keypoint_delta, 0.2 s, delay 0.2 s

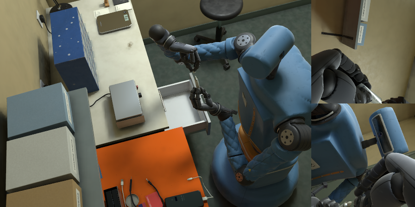R 53 1112 890, 26 74 -62, 90 -42 -12, 0, tips 16 36 124, 24 51 124, 6 53 124, -13 42 58. L 74 1196 828, -25 -81 52, 81 12 57, 0, tips 17 -39 123, 24 -55 124, 6 -56 124, -13 -51 121. Camera 1946, -9 84 54, 99 10 0

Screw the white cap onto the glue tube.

R499501501500499499500499499t501505499i500498499m500499500r500499501 L500500500496500498503501503t503477491i499514494m500509495r500500500
